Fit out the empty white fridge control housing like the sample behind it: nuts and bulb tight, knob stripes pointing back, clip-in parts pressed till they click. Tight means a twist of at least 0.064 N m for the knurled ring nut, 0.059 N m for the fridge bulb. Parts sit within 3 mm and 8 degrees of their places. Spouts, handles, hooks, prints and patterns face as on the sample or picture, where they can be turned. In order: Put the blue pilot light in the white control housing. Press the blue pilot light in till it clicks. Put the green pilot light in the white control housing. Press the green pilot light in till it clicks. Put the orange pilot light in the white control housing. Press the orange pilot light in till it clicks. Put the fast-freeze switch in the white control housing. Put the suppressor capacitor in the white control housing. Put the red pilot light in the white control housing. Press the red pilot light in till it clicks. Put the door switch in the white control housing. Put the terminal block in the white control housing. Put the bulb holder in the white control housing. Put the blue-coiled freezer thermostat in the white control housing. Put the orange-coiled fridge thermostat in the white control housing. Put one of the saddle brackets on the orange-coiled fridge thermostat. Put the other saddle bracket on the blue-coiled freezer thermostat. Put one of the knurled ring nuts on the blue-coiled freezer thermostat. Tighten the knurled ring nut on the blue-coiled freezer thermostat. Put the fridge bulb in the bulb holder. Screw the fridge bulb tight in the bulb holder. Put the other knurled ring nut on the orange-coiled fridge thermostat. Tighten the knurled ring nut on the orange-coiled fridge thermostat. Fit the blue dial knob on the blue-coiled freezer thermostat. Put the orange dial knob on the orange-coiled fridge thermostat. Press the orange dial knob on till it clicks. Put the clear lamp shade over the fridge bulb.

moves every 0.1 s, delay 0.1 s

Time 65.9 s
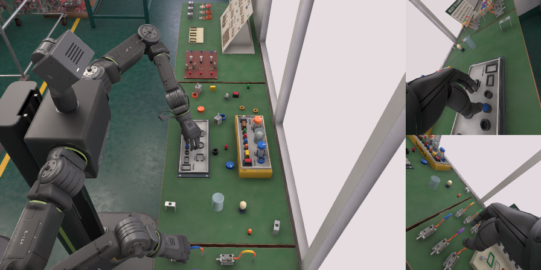C547 R486724349500600500596500526022t512516605i513564607m505536567r492533556l482533550e399697312 L489760479500600501436499577027t511480605i520441606m505440605r492466555l482467550e445689560

Rt501481497i505517497m500546525
Ri504509498m502535508 Lt506502501
Rm502517500
hold
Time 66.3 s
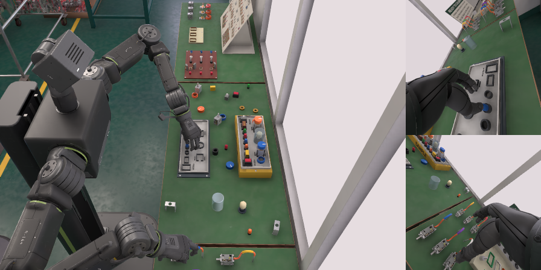C547 R486724349500600500596500526081t513491604i519589604m504582606r492533556l482533550e399697311 L489760479500600501436499577027t512481605i520441606m505440605r492466555l482467550e445689560

Rm500503500
Lt506502501
L500508502
L501500500
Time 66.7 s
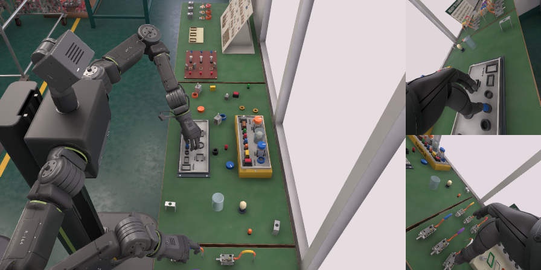C547 R486724349500600500596500526081t513490603i520589604m505590605r492533556l482533550e399697311 L489760479500600501436499577027t512481605i520441606m505440605r492466555l482467550e445689560

L501491500t506502501
L500483500e496491501
L499480500t499500500e496489501
Lt496499499e497492502
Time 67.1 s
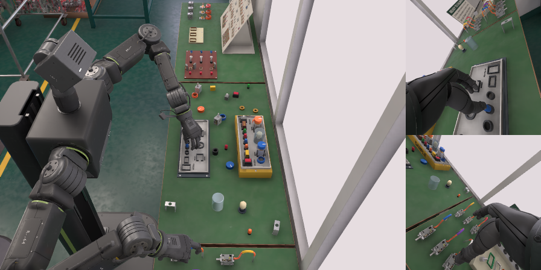C547 R487724350500600500596500526081t513490603i520589604m505590605r492533556l482533550e399697311 L490757479499600500435500576029t518483606i520441606m505440605r492466555l482467550e444688560

L498495500t495498499
hold
hold
hold
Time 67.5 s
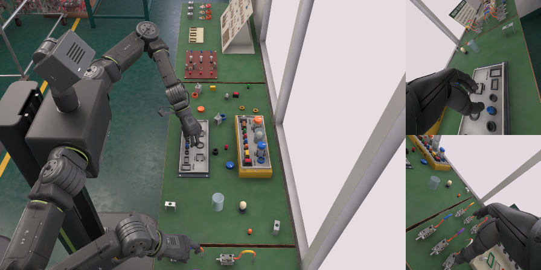C547 R487724350500600500596500526081t513490603i520589604m505590605r492533556l482533550e399697312 L490754479500600500435500576028t513481605i520441606m505440605r492466555l482467550e444686560

B502504500
B509515500
B516527500
B521535500
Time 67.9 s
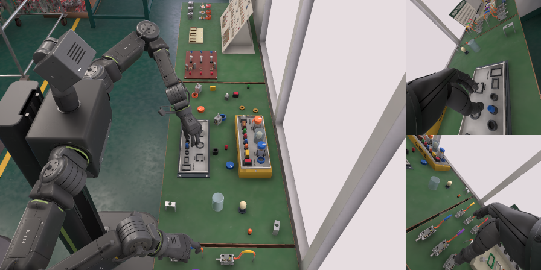C547 R488724351500600501596499526081t513490603i520589604m505590605r492533556l482533550e400697314 L491753480501600500435500576027t513481605i520441606m505440605r492466555l482467550e445686563

B520534500
B515525500
hold
hold
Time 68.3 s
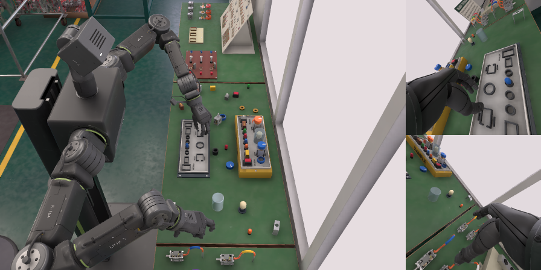C547 R498723368500600499596501526081t513490603i520589604m505590605r492533556l482533550e408697328 L500755497500600499435501576027t513481605i520441606m505440605r492466555l482467550e453686576

hold
hold
hold
hold
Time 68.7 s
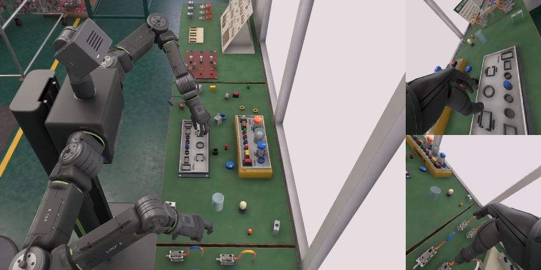C547 R495724364500600501597499526081t513490603i520589604m505590605r492533556l482533550e408697328 L499754494501600500435500576027t513481605i520441606m505440605r492466555l482467550e453686576

hold
hold
hold
L499499500
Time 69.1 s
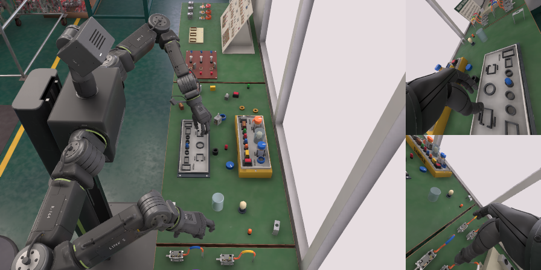C547 R497724366500600500596500526081t513490603i520589604m505590605r492533556l482533550e408697328 L499754495500600500435500576027t513481605i520441606m505440605r492466555l482467550e453686576

hold
hold
L505492509500497500500t500499500i500501500m500501500
L511486519500494500500
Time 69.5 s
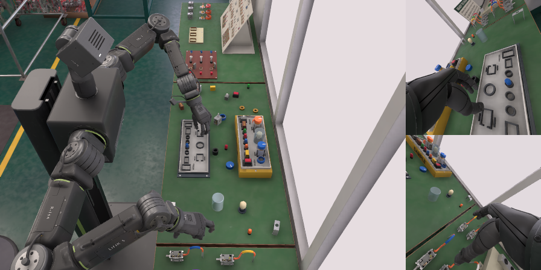C547 R497724366500600500596500526081t513490603i520589604m505590605r492533556l482533550e408697328 L500754495500600500435500576027t513481605i520441606m505440605r492466555l482467550e453686576

L520485533500489500500
L528489544500486500500
L533494551500483500500
L535497554500481500500
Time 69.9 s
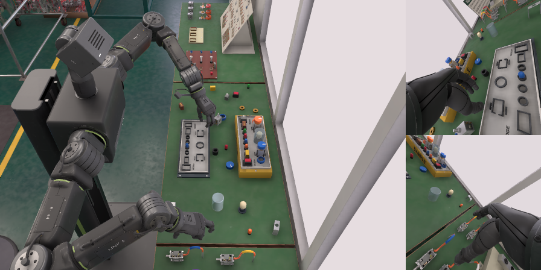C547 R496724366500600500596500526081t513490603i520589604m505590605r492533556l482533550e408697328 L506750505500600500427500569026t513480605i520442606m505441605r492466555l482467550e447685579

L535499554500479500500
L534499554501478499500e494499502
L534499553501478499500
L533499551501478499500
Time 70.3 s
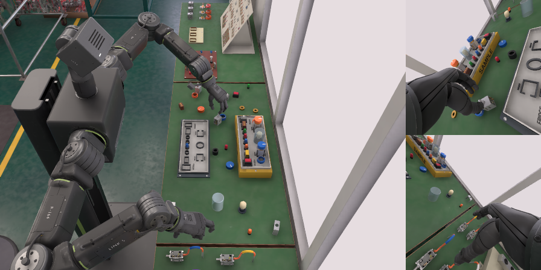C547 R496724366500600500596500526081t513490603i520589604m505590605r492533556l482533550e408697328 L519749524500600499413500549026t513480605i520442606m505441605r492466555l482467550e442686581

L533500550501477500500
L533500550501477500500
L533500550501477500500
L533499551501477499500
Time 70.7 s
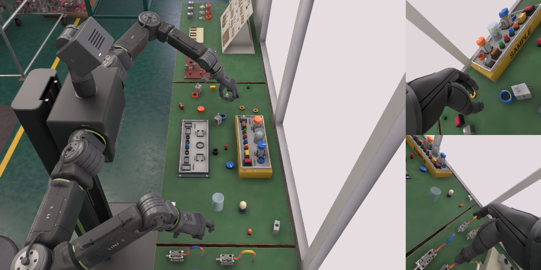C547 R496724366500600500596500526081t513490603i520589604m505590605r492533556l482533550e408697328 L531749542499600499403500523026t513480605i520442606m505441605r492466555l482467550e444686581

L533500551501478499500e519496491
L534500552501478499500
L535500553501479499500
L535502553501479500500
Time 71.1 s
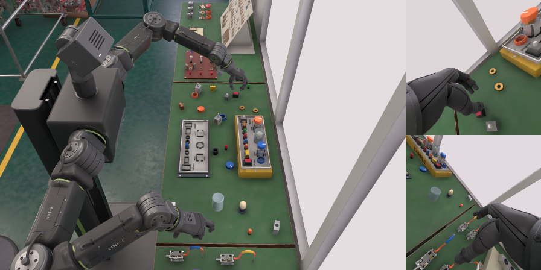C547 R496724366500600500596500526081t513490603i520589604m505590605r492533556l482533550e408697328 L543749561500600499400500496026t513480605i520442606m505441605r492466555l482467550e449685578

L534507551501482500500
L531511546501484499500
L523516535501488499500
L515518522501491499500
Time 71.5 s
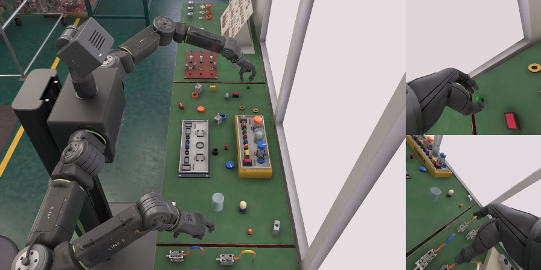C547 R496724366500600500596500526081t513490603i520589604m505590605r492533556l482533550e408697328 L555751579499600499404499473026t513480605i520442606m505441605r492466555l482467550e460687572

L507514510
L503507503
hold
hold
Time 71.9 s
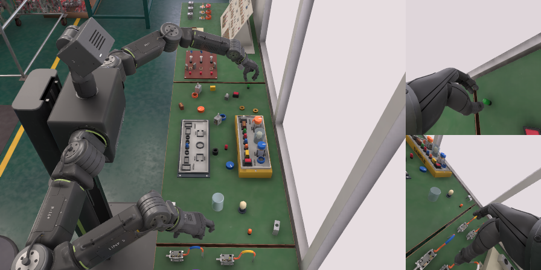C547 R496724366500600500596500526081t513490603i520589604m505590605r492533556l482533550e408697328 L559756585500600500406500466026t513480605i520442606m505441605r492466555l482467550e465691568

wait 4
L499499499
hold
hold
L497506498
L496512497
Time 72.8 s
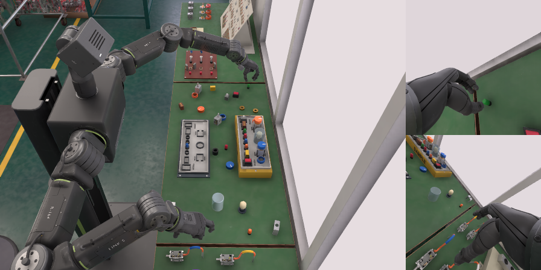C547 R496724366500600500596500526081t513490603i520589604m505590605r492533556l482533550e408697328 L559756585500600500406500466026t513480605i520442606m505441605r492466555l482467550e465691568

L496518498e503504497
L497518499
L498516500
L499512500
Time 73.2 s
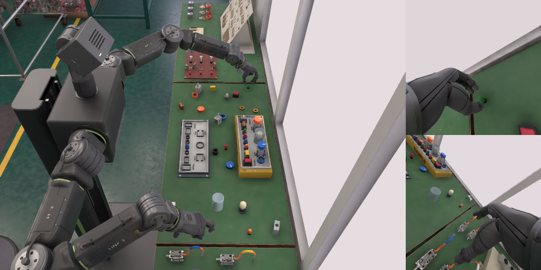C547 R496724366500600500596500526081t513490603i520589604m505590605r492533556l482533550e408697328 L558762584500600500406500466026t513480605i520442606m505441605r492466555l482467550e466693567

L499506500
hold
hold
hold
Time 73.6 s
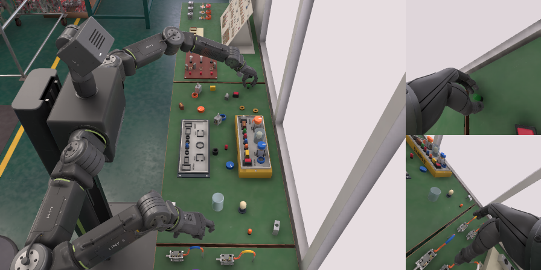C547 R496724366500600500596500526081t513490603i520589604m505590605r492533556l482533550e408697328 L558765584500600500406500466026t513480605i520442606m505441605r492466555l482467550e467694567

Lt500497500i500504500m500503500
Lt500495500i500506500m500505500
Lt500495500i500506500m500505500
Lt500495500i500506500m500505500
Lt500495500i500506500m500505500
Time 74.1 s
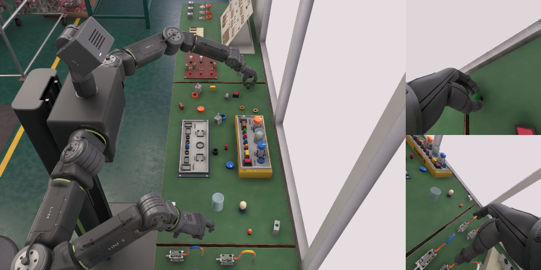C547 R496724366500600500596500526081t513490603i520589604m505590605r492533556l482533550e408697328 L558765584500600500406500466017t513476605i520447606m505445605r492466555l482467550e467694567

Lt500495500i500506500m500505500
Lt500495500i499507500m500505500
Lt500495500i499507500m500505500
Lt500496499i499503499m500502499
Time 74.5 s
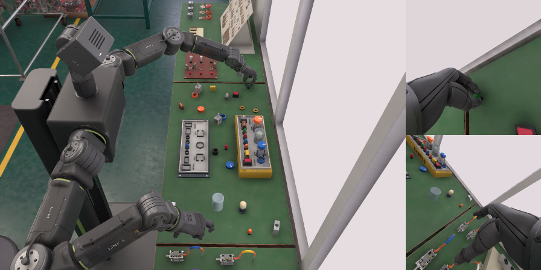C547 R496724366500600500596500526081t513490603i520589604m505590605r492533556l482533550e408697328 L558765584500600500406500466007t513471605i520453606m505450606r492466555l482467550e467694567

Lt500491496i499504497m500503497r500500499l500500499
Lt501486495m500504497r500500497l500500498
Lt501489496m500504498
Lt501490497i499504499m500507498l501500498
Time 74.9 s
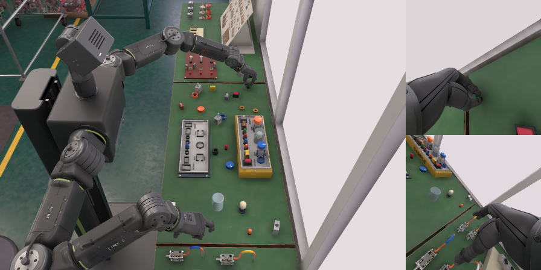C547 R496724366500600500596500526081t513490603i520589604m505590605r492533556l482533550e408697328 L558765584500600500406500466004t512470604i520456605m505451605r492466554l482467549e467694567

L499495500i499505499r500500498l501500498
L499491500m499508497r500500498
L499484500
L499480500r499500498l500500498
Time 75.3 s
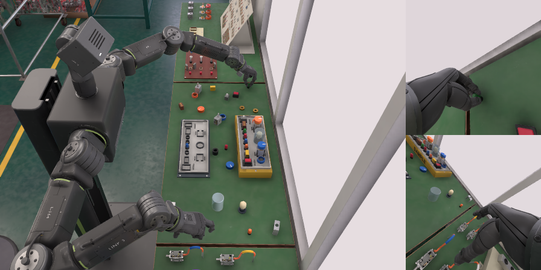C547 R496724366500600500596500526081t513490603i520589604m505590605r492533556l482533550e408697328 L558764584500600500406500466004t513469604i520456606m506451606r492466551l483467547e466694567

L499483500
hold
Lt502490497r500499498l500500498
hold
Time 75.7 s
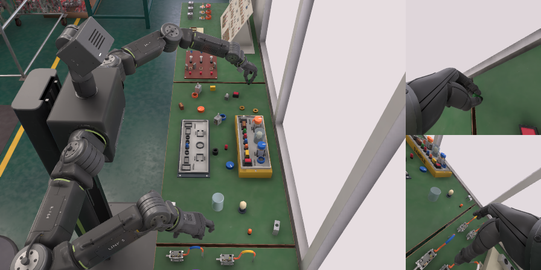C547 R496724366500600500596500526081t513490603i520589604m505590605r492533556l482533550e408697328 L558759584500600500406500466003t513469604i520456605m505451606r492467550l482467545e465691568

hold
B495500500
B483500500
Lt500490497r500499499l500499500 B468500500
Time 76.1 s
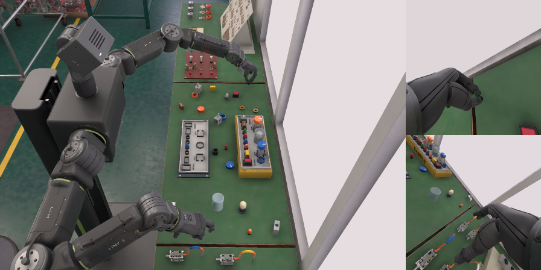C547 R496724366500600500596500526081t513490603i520589604m505590605r492533556l482533550e407697328 L558759584500600500406500466003t513469604i520456605m505451606r492466548l482467543e465691568

L493495500 B458500500
B457500500
B467500500
B485500500
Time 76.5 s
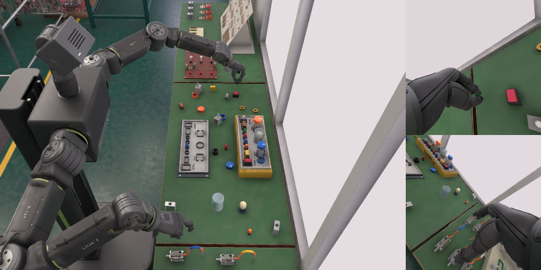C547 R479723366501600500596499526081t513490603i520589604m505590605r492533556l482533550e391697328 L541758584500600500406500466003t513469604i520456605m505451606r492465547l482466543e448691569

hold
hold
hold
hold
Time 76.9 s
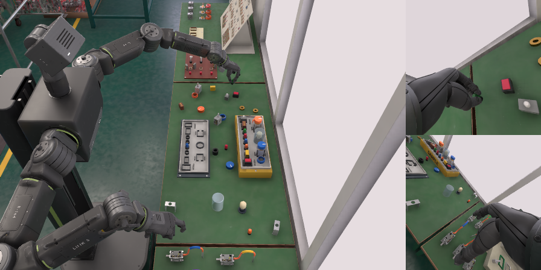C547 R477724366500600500596500526081t513490603i520589604m505590605r492533556l482533550e388697328 L539759584499600500406499466003t513469604i520456605m505451606r492465547l482466543e445692568

hold
hold
hold
hold
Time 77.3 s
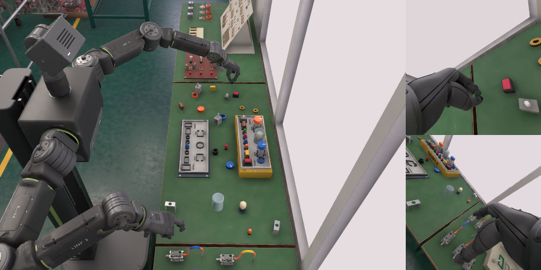C547 R476723366500600500596500526081t513490603i520589604m505590605r492533556l482533550e388697328 L537758584500600500406500466003t513469605i520456605m505451606r492465547l482466543e445691568

hold
hold
hold
L493491491500501500500
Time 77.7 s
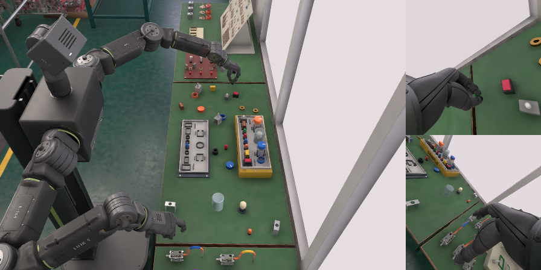C547 R476724366500600500596500526081t513490603i520589604m505590605r492533556l482533550e388697328 L538759584500600500406500466003t513469605i520456605m505451606r492465547l482466543e445691568

L487485480500503500500
L478484464500505500500
L470488453500507500500t500489496m500508496r500499499l500499499
L465493445500509500500t500487496m500509496
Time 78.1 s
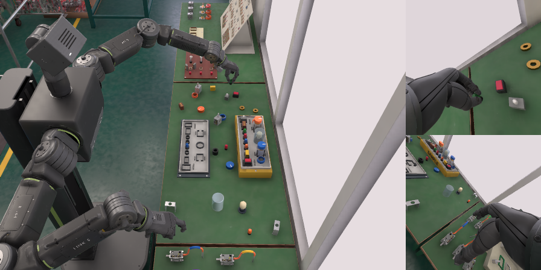C547 R476724366500600500596500526081t513490603i520589604m505590605r492533556l482533550e388697328 L534755578500600500405500469003t513469605i520456605m505451606r492465547l482466543e440688572

L464497442499510500500t500486495i498505498
L464499442499510500500e484496509
L465500442499511501500m500510495
L464499442499511501500
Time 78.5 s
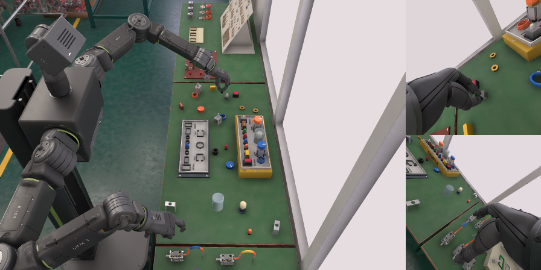C547 R476724366500600500596500526081t513490603i520589604m505590605r492533556l482533550e388697328 L523753558501600501402501479003t513469604i520456605m505451606r492464547l482465542e432686577

L464499442499512501500
L464499442499512500500
L464500442499512500500e503499498
L464500442499511501500
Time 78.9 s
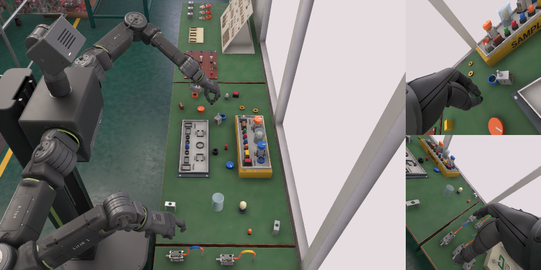C547 R476724366500600500596500526081t513490603i520589604m505590605r492533556l482533550e388697328 L510753538501600501400501493003t513469604i520456605m506451606r492464547l482465542e429686579

L464500442500511501500
L464500442500511501500
L464501442500510500500e522497488
L465505446499509501500
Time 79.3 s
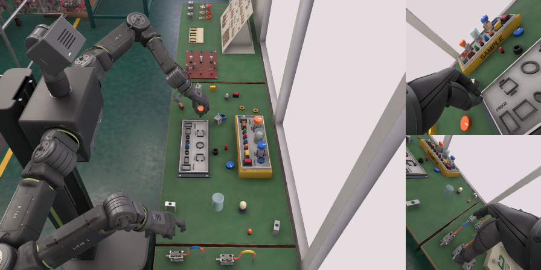C547 R476724366500600500596500526081t513490603i520589604m505590605r492533556l482533550e388697328 L498753517500600501400500506003t513469604i520456605m506451606r492464547l482465542e432685577

L469509451499507501500
L477514464499505501500
L485516477499504500500
L492512490
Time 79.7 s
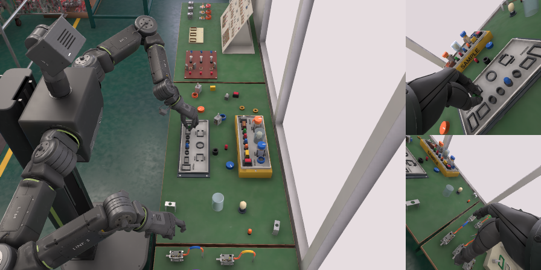C547 R476724366500600500596500526081t513490603i520589604m505590605r492533556l482533550e388697328 L487756499500600500401500515003t513469604i520456605m506451606r492464547l482465542e442686571

Lt501490497i500502499m499508496
hold
hold
Lt501490497m499509496
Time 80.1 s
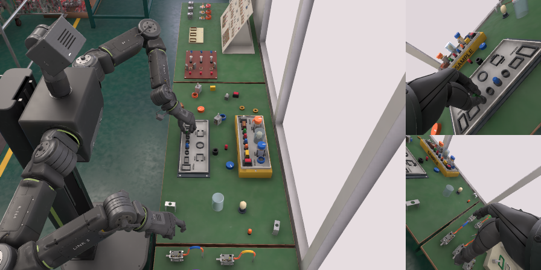C547 R476724366500600500596500526081t513490603i520589604m505590605r492533556l482533550e388697328 L486759497500600500402500517003t513469605i520456605m506451606r492464547l482465542e443688569

L500500500
hold
hold
L500500501t500489496
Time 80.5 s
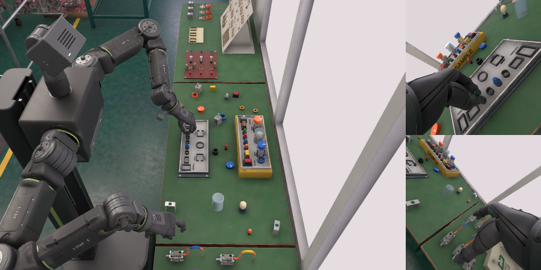C547 R476724366500600500596500526081t513490603i520589604m505590605r492533556l482533550e388697328 L486759496500600500402500517003t514470605i520456605m505451605r492464547l482465542e444688569

L501502501
L501505501t500488496m499509495
L500507501i499503499
L499508501
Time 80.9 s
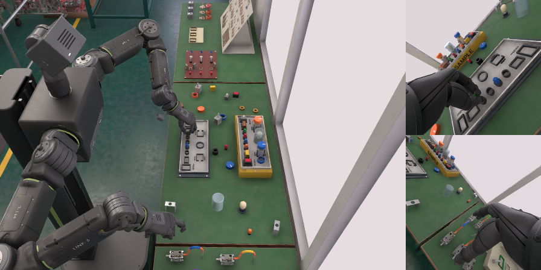C547 R476724366500600500596500526081t513490603i520589604m505590605r492533556l482533550e388697328 L486760497500600500402500517003t514469605i520456605m505451605r492464547l482465542e444688569

L499507501
L499507501t500487496i499504499
L499508501t500486495
L499508501
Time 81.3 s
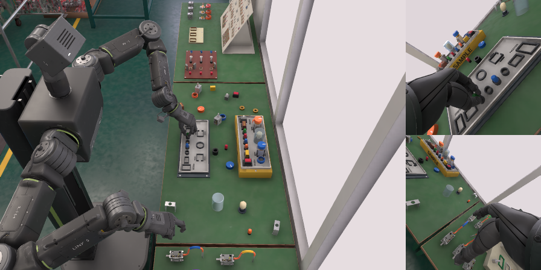C547 R476724366500600500596500526081t513490603i520589604m505590605r492533556l482533550e388697328 L486762497500600500402500518003t514469605i520456605m504452605r492464547l482465542e444690569

L499508501
hold
hold
hold
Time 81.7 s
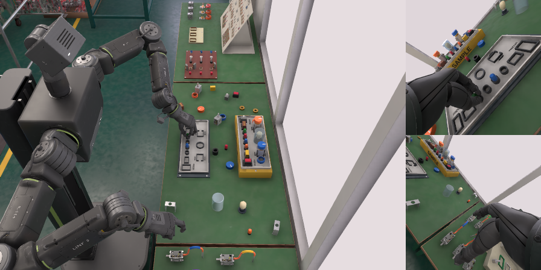C547 R476724366500600500596500526081t513490603i520589604m505590605r492533556l482533550e388697328 L486764497500600500402500518002t514469604i520457605m504452604r492464547l482465542e444690569

L499502501t499493498i499501500m500504499
L499500501t500499500i500499500m500501500e502496497
L500500501t500501500m500499500e502496498
L500499501t500502500i500499500m500498500
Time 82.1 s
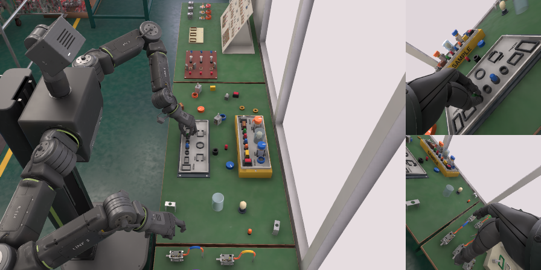C547 R476724366500600500596500526081t513490603i520589604m505590605r492533556l482533550e388697328 L486763497500600500402500517004t514470605i520456606m504451605r492464547l482465542e444690569

L499493501t500502500i500498500m500497500
L499485501t500502500i500496500m500497500
L501483501t500508499i500487499m500491500r500501503l500502502
L505486500t499509500i500486500m501490501l500502504
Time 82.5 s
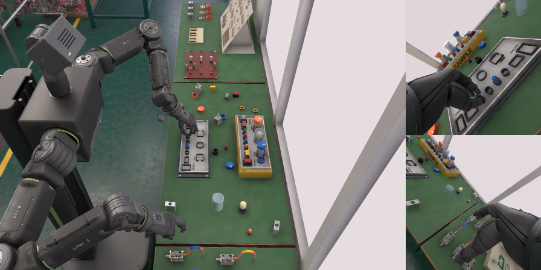C547 R476724366500600500596500526081t513490603i520589604m505590605r492533556l482533550e388696328 L486760497500600500402500517009t514473605i520453605m504448605r492464547l482465542e444688569

L510492499t499507500i500489500m501493501r500502506l500501503
L514496499m501498500r500501503l501501505
L512499499
L507502500r500500502
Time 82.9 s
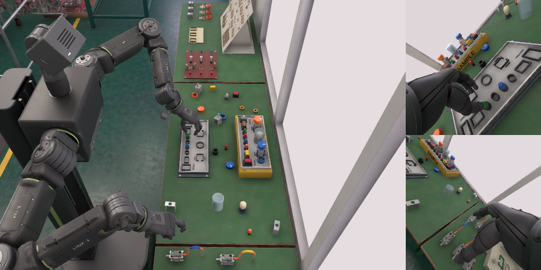C547 R476724366500600500596500526081t513490603i520589604m505590605r492533556l482533550e388696328 L490758496500600500402500517027t513480605i520440605m505440605r492466552l482467547e445686568

L502504500
L500506500l500500501
L498507501r500500502
L498508502
